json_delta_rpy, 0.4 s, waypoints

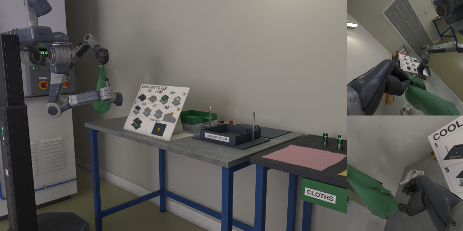R 417 -165 1032, 16 93 -34, 99 -17 0, 31, tips 15 23 125, 21 70 125, 4 70 125, -12 70 122, -28 72 109. L 458 2 1256, -2 -33 -94, 8 94 -33, 0, tips 18 -45 121, 22 -51 126, 5 -44 124, -12 -47 122, -27 -49 109. Base. Camera -669 -1868 1270, 68 71 -17, 72 -69 -1

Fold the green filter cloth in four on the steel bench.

{"right": {"position": {"x": 0.2, "y": -0.3, "z": -0.1}, "grip": 0.33, "thumb": {"thumb_x": 0.1, "thumb_y": 0.0, "thumb_z": 0.0}, "middle": {"middle_x": 0.1, "middle_y": 0.5, "middle_z": -0.6}, "ring": {"ring_x": 0.1, "ring_y": -0.4, "ring_z": -0.1}, "little": {"little_x": -0.5, "little_y": -0.3, "little_z": -0.1}}, "left": {"position": {"x": 2.7, "y": -0.7, "z": 5.0}, "rotation": {"roll": 2.2, "pitch": -0.8, "yaw": -12.2}, "thumb": {"thumb_x": 3.2, "thumb_y": -31.1, "thumb_z": -19.8}, "index": {"index_x": -4.5, "index_y": 27.7, "index_z": -15.3}, "middle": {"middle_x": 0.4, "middle_y": 9.6, "middle_z": -5.9}, "ring": {"ring_x": 0.0, "ring_y": 0.1, "ring_z": 0.0}, "little": {"little_x": 0.1, "little_y": 0.0, "little_z": 0.0}}, "base": {"forward": 0.2, "left": 0.0, "turn_left": 0.0}}
